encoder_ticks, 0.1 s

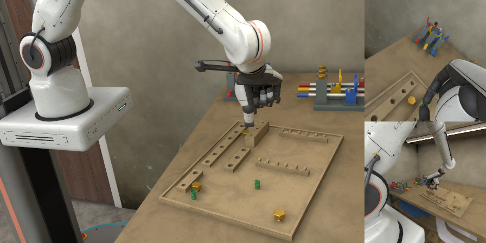R joints 5 35 98 24 71 -144, 591 89 67, 0 0 -100, -5 100 0, 0, tips 25 51 154, 26 79 156, 9 64 89, -14 61 80, -31 59 72. Torso joints 546. Base. Camera 798 -847 541, -36 83 -42, 93 34 -13
2101,2448,3167,2319,2860,408,0,25,51,154,26,79,156,9,64,89,-14,61,80,-31,59,72,546,0,0,2048

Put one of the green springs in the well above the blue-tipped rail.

2048,2428,3187,2358,2834,442,0,26,57,152,27,73,154,9,64,89,-14,62,79,-30,59,72,546,0,0,2048
